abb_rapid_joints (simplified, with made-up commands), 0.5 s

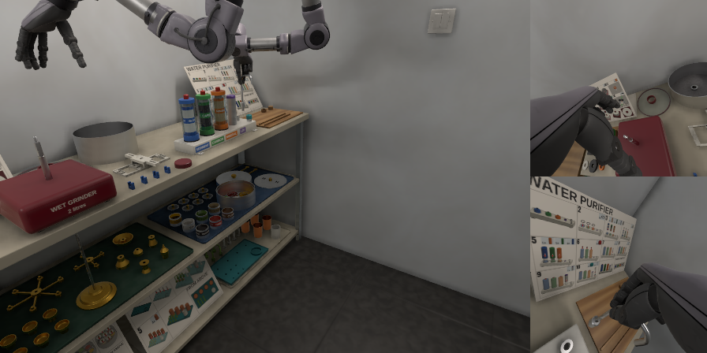R joints -19 16 109 -22 -90 91, 293 -451 1026, 0 0 -100, 7 -100 0, 0, tips 15 38 124, 21 52 126, 5 53 125, -12 43 56, -28 40 51. L joints 19 3 107 3 -89 1, 553 285 1184, 0 0 -100, -100 0 0, 96, tips 15 12 123, 26 -105 124, 5 -106 125, -16 -106 122, -40 -102 103. Torso joints 716. Base. Camera -79 1014 1252, 17 -89 -42, -98 -17 -3
T_ROB_R: MoveAbsJ [-19.3,15.8,109.2,-22.3,-90.3,91.3], v10, fine, tool0;
T_ROB_R: g_MoveTo 0.0;
T_ROB_R: Set_thumb [15.2,38.2,124.3];
T_ROB_R: Set_index [20.8,52.2,126.0];
T_ROB_R: Set_middle [5.0,53.4,124.8];
T_ROB_R: Set_ring [-11.8,42.8,56.0];
T_ROB_R: Set_little [-27.8,40.4,51.1];
T_ROB_L: MoveAbsJ [18.8,3.0,106.9,2.7,-88.7,0.9], v10, fine, tool0;
T_ROB_L: g_MoveTo 96.0;
T_ROB_L: Set_thumb [15.0,12.0,123.1];
T_ROB_L: Set_index [25.9,-105.4,124.4];
T_ROB_L: Set_middle [5.0,-106.2,125.3];
T_ROB_L: Set_ring [-16.1,-106.3,121.7];
T_ROB_L: Set_little [-39.7,-102.0,103.2];
Set_torso [716.1];
Set_base [0.0,0.0,0.0];

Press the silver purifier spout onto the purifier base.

T_ROB_R: MoveAbsJ [-15.4,4.5,107.1,-32.8,-89.9,86.7], v150, fine, tool0;
T_ROB_R: Set_thumb [16.6,46.2,121.3];
T_ROB_R: Set_index [20.8,46.6,123.7];
T_ROB_R: Set_middle [5.0,48.9,123.3];
T_ROB_R: Set_ring [-11.7,42.8,55.9];
T_ROB_R: Set_little [-27.6,40.5,51.0];
T_ROB_L: MoveAbsJ [18.8,2.9,106.9,2.8,-88.7,0.9], v10, fine, tool0;
Set_base [-0.2,-0.1,0.0];
